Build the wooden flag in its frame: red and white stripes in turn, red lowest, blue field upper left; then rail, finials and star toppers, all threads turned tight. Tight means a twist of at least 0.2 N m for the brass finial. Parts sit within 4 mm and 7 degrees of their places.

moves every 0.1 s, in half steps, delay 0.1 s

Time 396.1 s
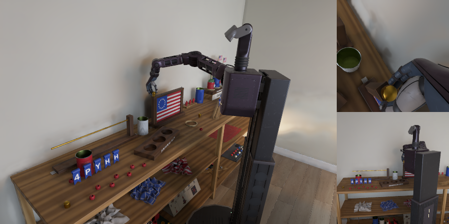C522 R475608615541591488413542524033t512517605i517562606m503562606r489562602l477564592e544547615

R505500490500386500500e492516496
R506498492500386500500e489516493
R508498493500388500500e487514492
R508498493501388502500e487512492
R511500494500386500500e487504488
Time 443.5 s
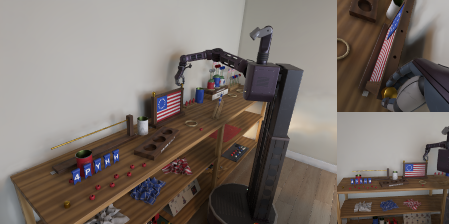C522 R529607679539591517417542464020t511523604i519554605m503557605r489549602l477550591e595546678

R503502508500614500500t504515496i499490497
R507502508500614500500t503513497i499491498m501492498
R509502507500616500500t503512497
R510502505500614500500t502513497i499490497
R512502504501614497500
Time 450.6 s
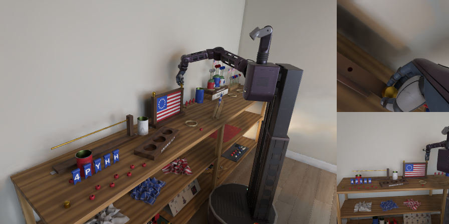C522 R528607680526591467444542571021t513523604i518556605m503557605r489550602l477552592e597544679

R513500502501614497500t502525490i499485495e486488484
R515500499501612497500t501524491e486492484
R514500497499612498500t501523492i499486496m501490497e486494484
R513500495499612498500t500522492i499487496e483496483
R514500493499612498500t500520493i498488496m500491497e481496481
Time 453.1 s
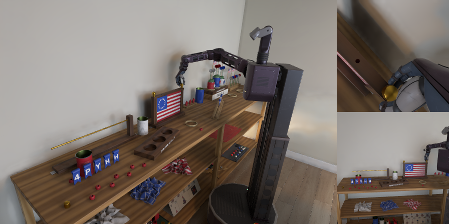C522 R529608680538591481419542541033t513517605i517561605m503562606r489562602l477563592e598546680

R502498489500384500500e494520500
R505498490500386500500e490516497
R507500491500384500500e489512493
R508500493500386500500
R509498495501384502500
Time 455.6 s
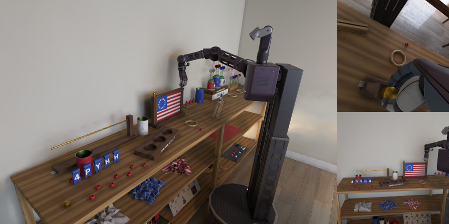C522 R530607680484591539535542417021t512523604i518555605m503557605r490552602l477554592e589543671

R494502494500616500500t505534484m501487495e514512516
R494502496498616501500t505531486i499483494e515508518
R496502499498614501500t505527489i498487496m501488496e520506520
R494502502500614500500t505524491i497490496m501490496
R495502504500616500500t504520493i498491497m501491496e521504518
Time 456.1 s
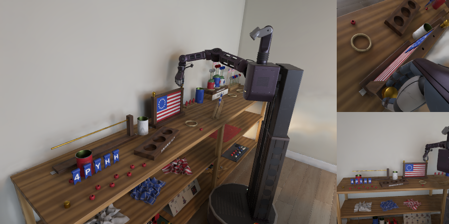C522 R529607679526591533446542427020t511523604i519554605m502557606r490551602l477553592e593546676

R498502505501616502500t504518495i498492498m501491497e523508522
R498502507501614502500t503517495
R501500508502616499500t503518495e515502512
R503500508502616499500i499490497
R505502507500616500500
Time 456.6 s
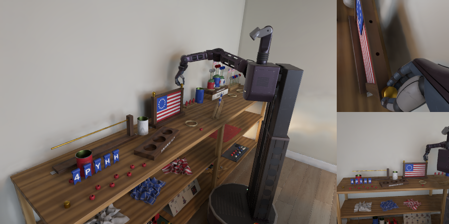C522 R528607679542591494410542512021t513523604i518556605m503558606r490551602l477553592e597547679

R507502508500614500500
R509502507500614500500e497482492
R512502504502616499500t502519493m501491496e494480489
R513500502501616497500e491482486
R513500502499614498500e488486485
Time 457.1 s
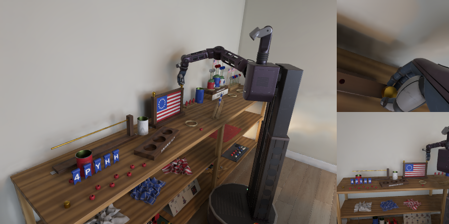C522 R528607681515591460466542584021t514523604i518556605m503557605r490551602l477553592e597543678

R515502499499614498500t501523492i499486496m501490496e486490484
R514500497501616497500t501526490i499485495m501489496
R513500495501616497500
R513502493499616498500t500520493i499488497m501491497e483498483
R512502492499608498500t499515496i499492498m501493498e482494479
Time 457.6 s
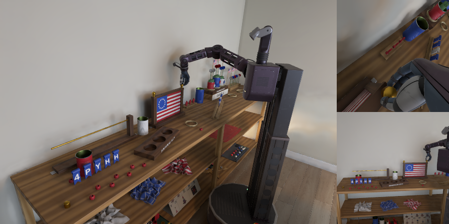C522 R529607681473590467556543571020t514523604i518555605m503556605r490551602l477553592e594540674

R508500493499568498500t498509498i499495499m501495499e486498486
Rt498505499i500498500m500496499e494500494
Rt499506498i500498499
R502500495502500499500t499507498m500497498
hold
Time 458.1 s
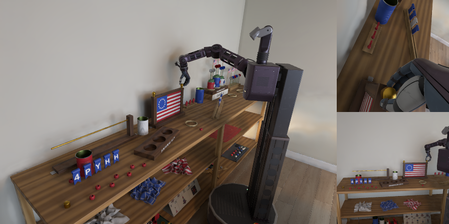C522 R529607681463590480580543543022t513521605i518555605m503556605r490551602l477553592e591539671

Rm501497499
Rt499506499i499499500m501498500
R502500495500494500500t500502500i500499500m500499500
R503502497500482500500t500499500i500501500m499501500r500501500l500501500
R499502498500444500500t500497500i500503500m499503500r500504500l500504500
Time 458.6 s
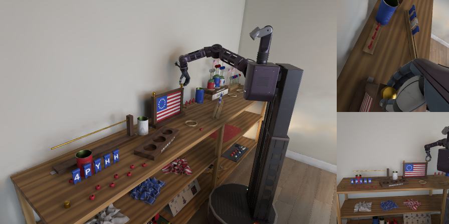C522 R529607681463591479579542545023t514520605i518556605m503556605r490551602l477553592e591539671

R496500499500408500500t499496500i500504500m500504500r500505500l500505500
R496498499500390500500i500503500e516502515
R496498499500388500500
R495498498500388500500i500501500m500501500r500506500l500506500
R494500496500388500500t499500500m500501500
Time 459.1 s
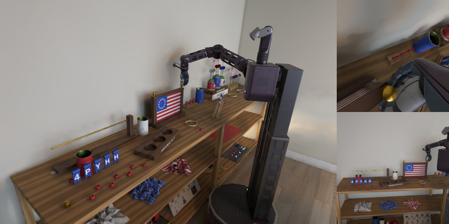C522 R529608681493591458516542589032t513516605i518560605m503560605r490557602l477558592e594540675

R494498494500388500500i500501501
R495498493500388500500t500501500
R497498492501388502500i499501500
R499498492501388502500
R501498491500388500500e503518508
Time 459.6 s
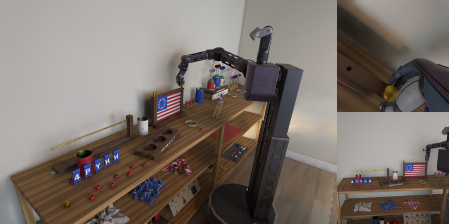C522 R528608680532591473431542559032t513517605i518561605m503561605r490562602l477564592e598545679

R503500490500388500500e497514503
R502500489500388500500
R505498490500386500500e493518498
R507498491500386500500e490514495
R507498491500388500500e487512492
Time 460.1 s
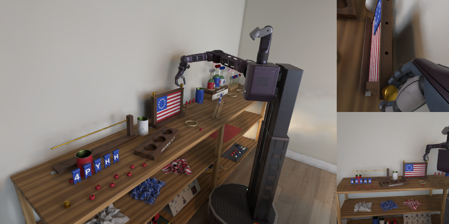C522 R529608680540591513414542471032t513517605i517561605m503561605r490562602l477564592e597550680

R508500493500386500500e486512490
R509500495501386502500e483504489
R509500497501386502500e485496486
R508496497502388499500e482486479
R508498499502386499500e480472473
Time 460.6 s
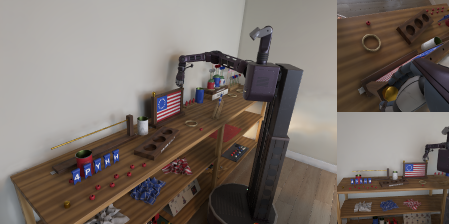C522 R530608680508591541481542411032t513517605i517561605m503561605r490562602l477564592e593551677

R509498501500386500500e481462471
R509498501500388500500e485460469
R507498502500394500500e485466471
R505498502500432500500
R502498499500474500500
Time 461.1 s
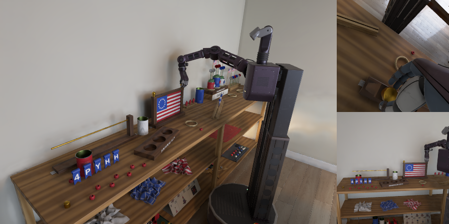C522 R530608680471591530563542435032t513517605i517561605m503561605r490562602l477564592e589542670

hold
R501498497
Rt500506500i500495500m500495500r500495500l500495500
hold
R501498497500504500500t500506500i500495500m500495500r500495500l500495500
R501498497500512500500t500502499i501500500m500499500r500494500l500494500
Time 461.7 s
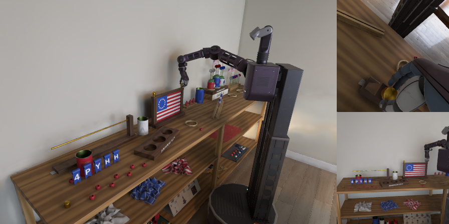C522 R530608680469591529566542438026t513519605i517558605m503558605r490558602l477560592e588542670

R501500496500524500500t501516495i500494498m501496498
R500500494501556502500t503530488i500486495m501492496e507514514
R497498492500590500500t505538481i499481493m501489495e513528523
R497498492500608500500t505537482m500489496e510524522
R497498492500612500500i499481493m500488495e513514519
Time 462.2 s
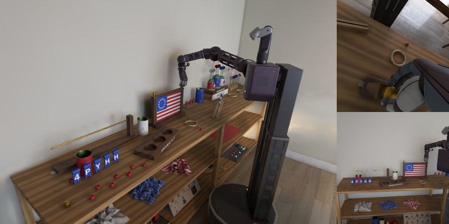C522 R530608680483591539536542417021t513523604i518556605m504557605r490552602l477554592e589545672

R495498493500612500500t504532486i499482494m500488496e515510518
R494498496500612500500t503525491i499486496m501490497e516504515
R493498498500612500500t503526490
R494498500501612502500t503521493i499488497m501491497e519504519
R494498502501612502500t503522492i499488496
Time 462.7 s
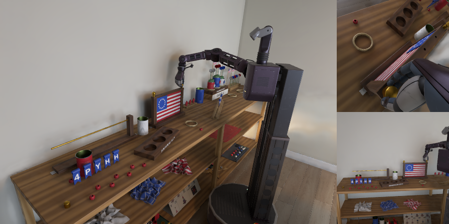C522 R529608680525591534448542426021t513523604i518556605m503558605r490552602l477554592e593546676

R497498503500612500500t503523492i499487496e519504517
R498498505500612500500
R500498506500612500500t502523491m500490496e513504512
R502498506500614500500t502520493i499488496m500491497
R503498508500614500500t502522492i499487496m500490497
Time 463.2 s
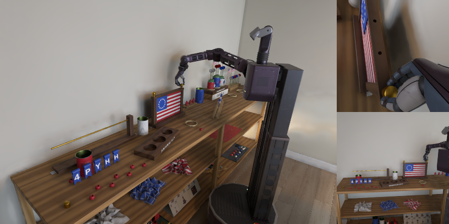C522 R529608680542591497410543506021t514524604i518557605m504558605r490552602l477554592e597547679

R505498507500610500500t502525490i499485495m500490496
R506498506500612500500e497480491
R508498506500612500500m501490496e493478487
R510498505502612499500e491484486
R512498504502614499500e488488485
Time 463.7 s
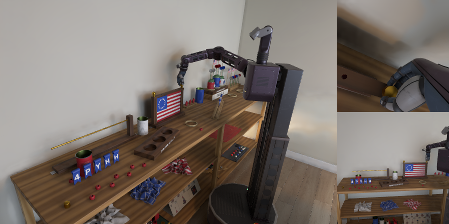C522 R528608680519590462459543581021t515523604i518557605m503557605r490552602l477554592e597543678

R513498502500612500500e486490486
R515498499499612498500e486492484
R514498497499612498500e483496483
R513498495499612498500t499526490e483498483
R513496493499606498500e482494479
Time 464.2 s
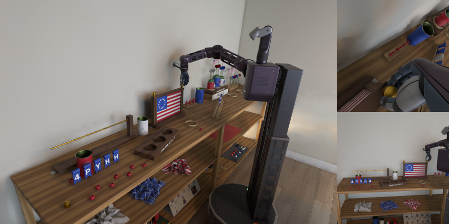C522 R529608681477591464548542577021t515523604i518556605m503557605r490552602l477554592e594540674

R511498494499566498500e488494485
R509498495500526500500t500525491i499487496m500491497
hold
Rt501524491i499488496
R505498496499498498500t500518494i500491497m501494498
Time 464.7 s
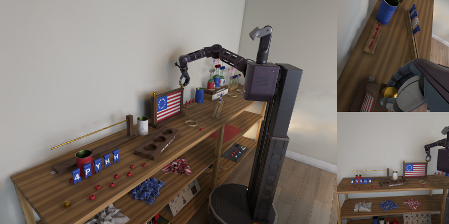C522 R529608681462590480579543544021t513522605i517555605m503557605r490552602l477554592e592539672

R505498496499494498500t500507498i500497499m500498499
R505498496499482498500t500499500i500501500m500501500r500501500l500501500
R501498497500444500500t500498500i500504500m500504500r500504500l500504500
R499498498498408501500t499496500i500505500m500506500r500506500l500506500
R497498499498390501500t499496499i500506500m500504500r500509500l500508500e514502516
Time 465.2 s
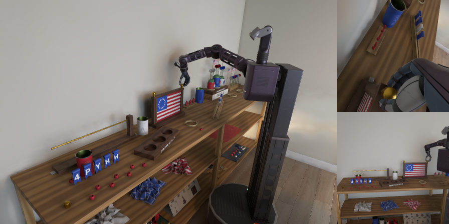C522 R529608681467591474570542558026t514519605i518557605m503558605r490554602l477555592e592540673

R493500498500386500500t498497499i500502500m500501500
R492498496502388499500t499499500
R494498494500388500500t499501500r500501500
R495500493500388500500
R497500492500390500500t500501500
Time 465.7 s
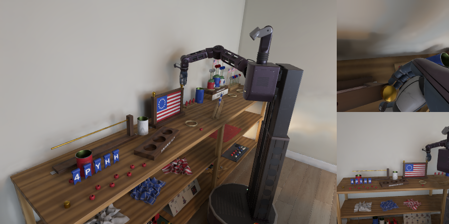C522 R529608681506591458487542590033t513516604i518561605m503561605r490562602l477563592e596542677

R497498492501388502500
R499498492501388502500
R500498489500388500500
R500498489500390500500e496516501
R503498490500388500500e493512498
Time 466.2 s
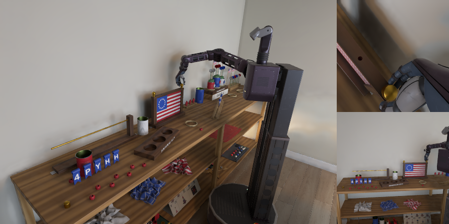C522 R529608680539591484416542535032t513517604i518561605m503561605r490562602l477563592e598548680

R505498490500386500500e490510495
R506500492500388500500e489512493
R508500493500388500500
R508500493500388500500
R509498495500386500500e485504486
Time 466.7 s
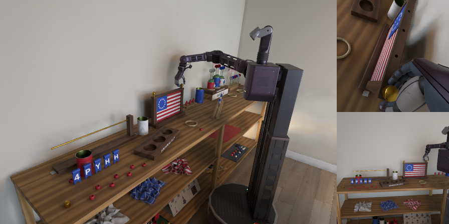C522 R529608680534591525427542446032t513517604i518561605m503561605r490562602l477563592e595551679

R509498497501386502500e484490485
R509496497501388502500e486484484
R509498497502388499500e483474476
R509498501502388499500e480462469
R508498504500386500500e482458466
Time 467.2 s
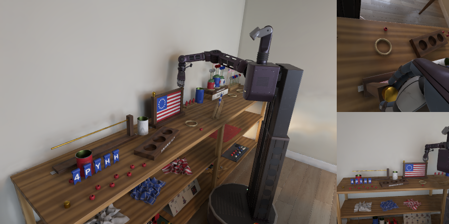C522 R530608680496591542509542410032t513517604i518561605m503561605r490562602l477563592e591548675

R506498504500396500500e485466471
R504498501500434500500
R504498499500476500500
hold
hold
